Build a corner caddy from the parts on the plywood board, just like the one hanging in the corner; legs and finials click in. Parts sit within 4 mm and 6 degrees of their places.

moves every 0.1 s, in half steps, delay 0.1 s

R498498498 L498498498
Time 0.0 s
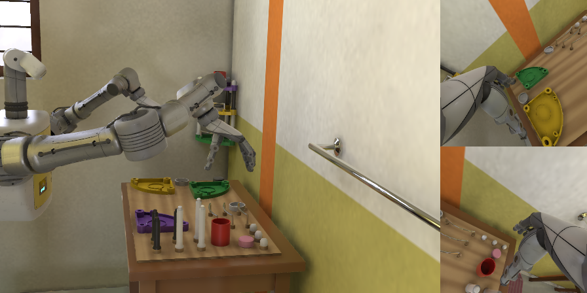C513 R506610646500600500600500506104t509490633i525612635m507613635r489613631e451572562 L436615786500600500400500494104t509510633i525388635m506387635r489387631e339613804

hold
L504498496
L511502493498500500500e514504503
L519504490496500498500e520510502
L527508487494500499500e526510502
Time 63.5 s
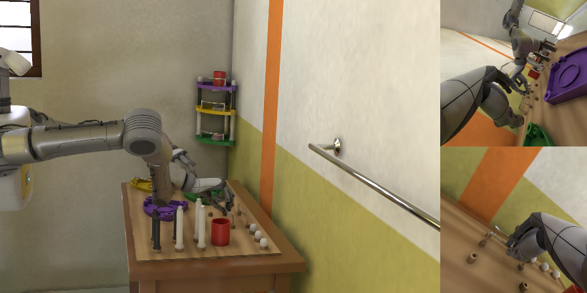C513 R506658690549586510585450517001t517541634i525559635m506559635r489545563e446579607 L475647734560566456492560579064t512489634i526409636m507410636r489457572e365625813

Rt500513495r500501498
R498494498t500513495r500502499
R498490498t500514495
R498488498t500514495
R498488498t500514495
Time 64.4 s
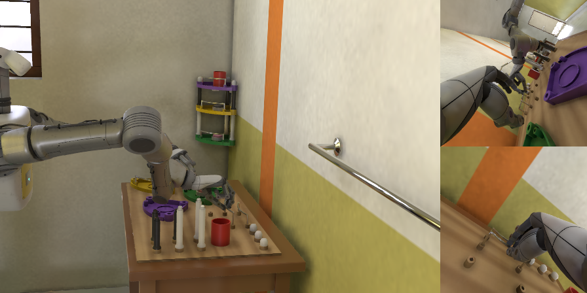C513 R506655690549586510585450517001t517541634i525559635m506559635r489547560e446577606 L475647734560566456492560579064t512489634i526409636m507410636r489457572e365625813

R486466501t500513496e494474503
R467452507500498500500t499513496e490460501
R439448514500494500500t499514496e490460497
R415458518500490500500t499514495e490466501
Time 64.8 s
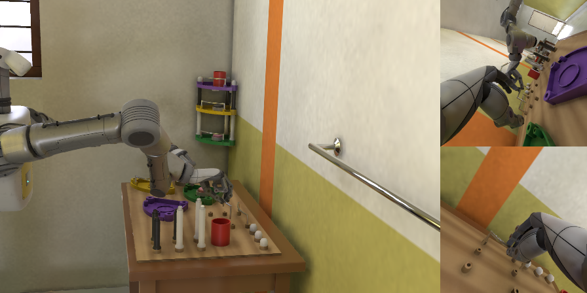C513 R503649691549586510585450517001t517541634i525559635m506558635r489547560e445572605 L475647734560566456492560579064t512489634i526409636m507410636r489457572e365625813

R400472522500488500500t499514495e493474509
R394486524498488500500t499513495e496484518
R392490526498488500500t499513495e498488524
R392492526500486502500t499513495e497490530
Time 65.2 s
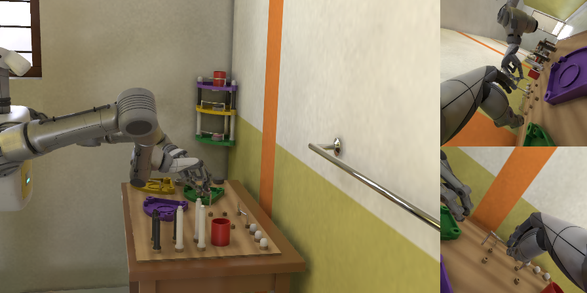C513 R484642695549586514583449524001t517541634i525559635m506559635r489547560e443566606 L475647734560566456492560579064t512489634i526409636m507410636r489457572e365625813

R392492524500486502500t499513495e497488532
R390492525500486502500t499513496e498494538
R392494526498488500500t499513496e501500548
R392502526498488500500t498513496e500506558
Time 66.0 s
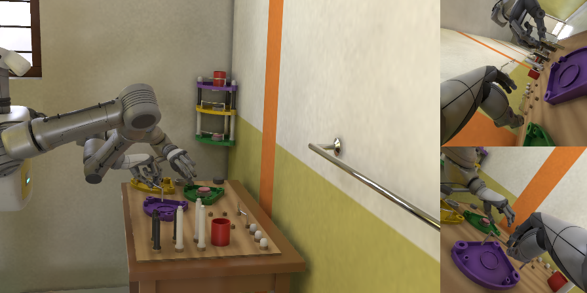C513 R443644706546586522578449537001t517541634i525559635m506558635r489547560e443566625 L475647734560566456492560579064t512489634i526409636m507410636r489457572e365625813

R492524499t498513496e505522510
R498510496t498513496
R498502498t498513495
Rt498513495
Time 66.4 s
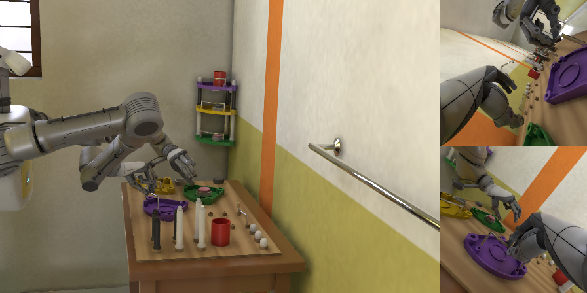C513 R440650706545587522578450538001t517541634i525559635m507559635r489547560e444571628 L475647734560566456492560579064t512489634i526409636m507410636r489457572e365624813

Rt498513495
Rt497513496
Rt497513496
Rt497513496
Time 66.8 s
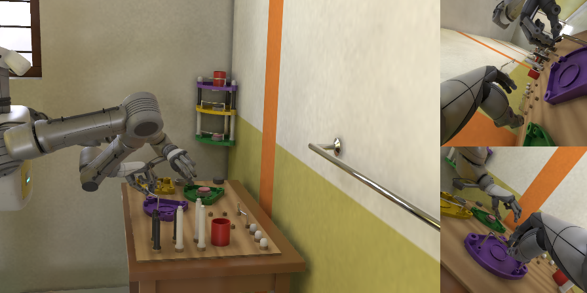C513 R440650706545587522578450538001t517541634i525559635m507559635r489547560e444571628 L475647734560566456492560579064t512489634i526409636m507410636r489457572e365625813

Rt497513495
Rt497513495i499493498
Rt497513495
Rt497513495
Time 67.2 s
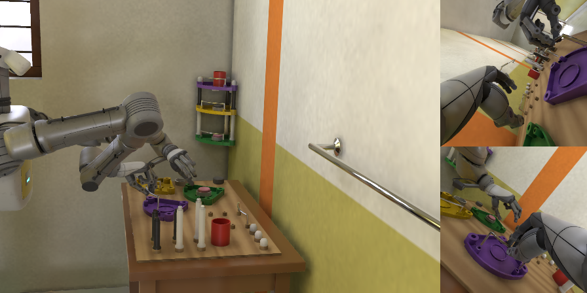C513 R440650706545587522578450538001t517541634i525559635m507559635r489547560e444571628 L475647734560566456492560579064t512489634i526409636m507410636r489457572e365625813

Rt497513495
R498498498502500496500t497513495
R496500496503498492500t497513495
R494504497503498492500t497513496
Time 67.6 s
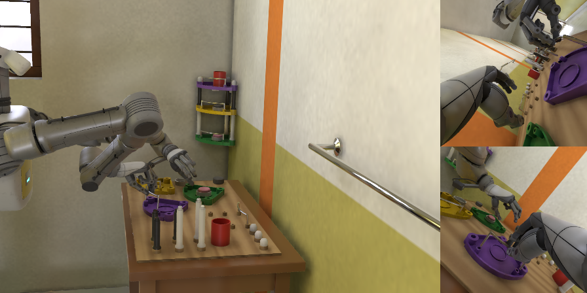C513 R440650706546586522577449538001t517541634i526559636m507559635r489547560e444572629 L475647734560566456492560579064t512489634i526409636m507410636r489457572e365625813

R496510496t497513496
R498512498t497513496
R498510498t497513495
R498506498t497513495
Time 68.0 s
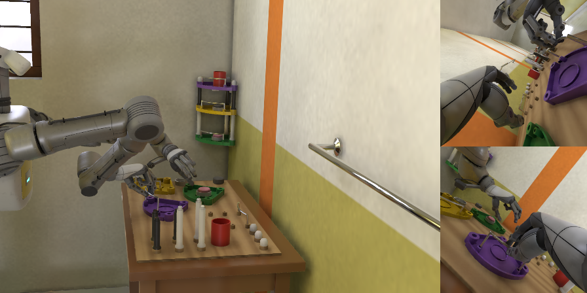C513 R439652706549584524575446538001t517541634i526559636m507559635r489547560e444575630 L475647734560566456492560579064t512489634i526409636m507410636r489457572e365625813

R498504498t497513495
R498504498t496513495
R498506498t496513496
R500510498t496512496
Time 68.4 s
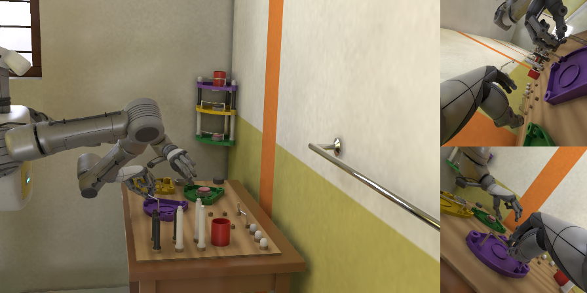C513 R439653706549584524575446538001t517541634i526559636m507559636r489547560e444576630 L475647734560566456492560579064t512489634i526409636m507410636r489457572e365625813

R500512500t496512496e500508504
R498514500t496512496e499510508
R498512498t496511496m500494497e500512504
R498510496t500509497i499495498e502508502
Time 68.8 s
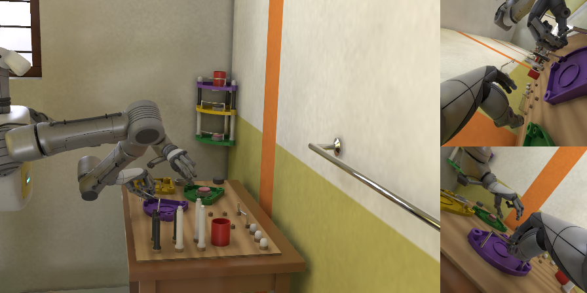C513 R439655707549584524575446538000t518546633i525556635m507555634r489547560e444578631 L475647734560566456492560579064t512489634i526409636m507410636r489457572e365625813

Rt500509497
R500502498t500509497
Rt500509497i498494498
Rt500509497
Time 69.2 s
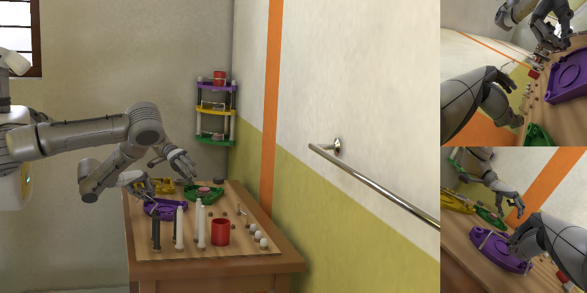C513 R439657706549584524575446538000t518547633i526556635m507554633r489547560e445579632 L475647734560566456492560579064t512489634i526409636m507410636r489457572e365625813

Rt500509497
Rt500510497m499496499
Rt501510496
R498498498t501510496i499493497
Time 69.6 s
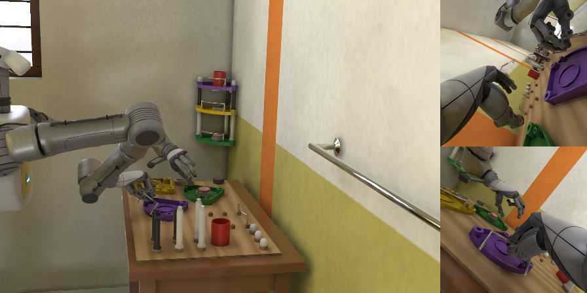C513 R440657706549584524575446538000t518547633i525556635m507554634r489547560e445579632 L475647734560566456492560579064t512489634i526409636m507410636r489457572e365625813

Rt501510496
Rt501510496m500496498
R498494498t501510496
R498490498t501510496i498493498
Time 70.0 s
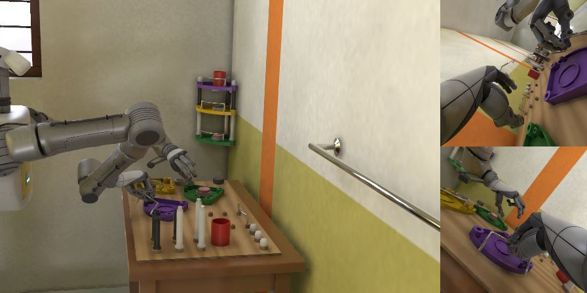C513 R440657706549584524575446538000t518547633i526556635m506554634r489547560e445579632 L475647734560566456492560579064t512489634i526409636m507410636r489457572e365625813

R498484498t501510496
R498480498t501510496
R500478498t501510496
R500480498t501511496
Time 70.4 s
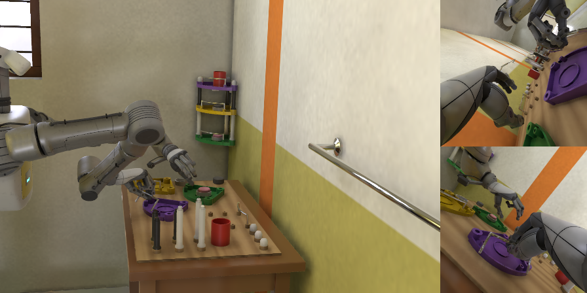C513 R439655706549584524575446538000t518547633i526556636m507554634r489547560e445577631 L475647734560566456492560579064t512489634i526409636m507410636r489457572e365625813

R498482498t501511496
R498484498t501511496e496486498
R498488498t501511496
Rt501511496
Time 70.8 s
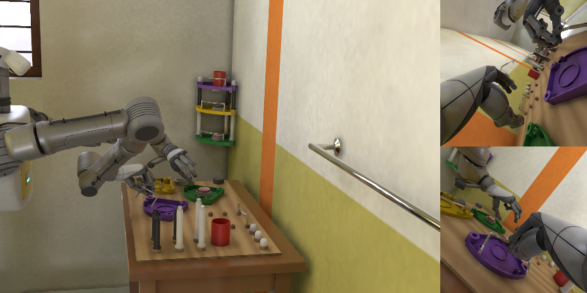C513 R439651706549584524575446538000t518547633i526556636m507554634r489547560e444574630 L475647734560566456492560579064t512489634i526409636m507410636r489457572e365625813

Rt501511496
Rt501511496
Rt501511496
Rt501511496
Rt501511496
Rt501511496
R500496498t501511496
Rt501511496
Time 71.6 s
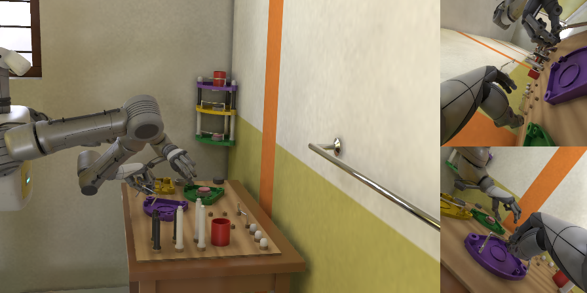C513 R439651706549584524575446538000t518547633i526556636m507554634r489547560e444574630 L475647734560566456492560579064t512489634i526409636m507410636r489457572e365625813

Rt501511496
Rt501511496
Rt501511496
Rt501511496
R498494498t501511496
R502496500500502500500t501511496
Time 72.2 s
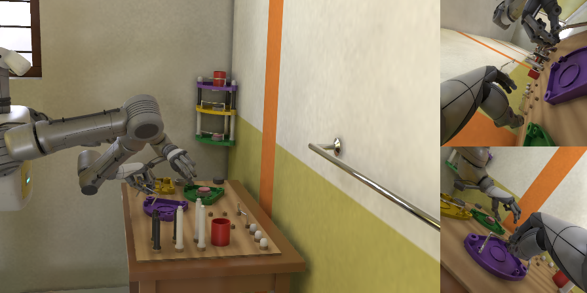C513 R440650706549584524575446538000t518547633i526556636m507554634r489547560e444573630 L475647734560566456492560579064t512489634i526409636m507410636r489457572e365625813

R511500505502504500500t501511496
R517508510502508500500t501511496
R521510512504510502500t501511496i498492497e501514510
R523510512504510502500t501511496e499512512
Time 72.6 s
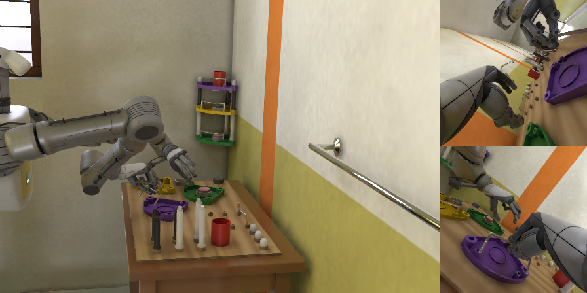C513 R442651708549584522577446534000t518547633i526556636m507554634r489547560e444574630 L475647734560566456492560579064t512489634i526409636m507410636r489457572e365625813

R521508510502510502500t501511496
R515508507t501511496m499496498
R506506503t501511496
Rt501511496
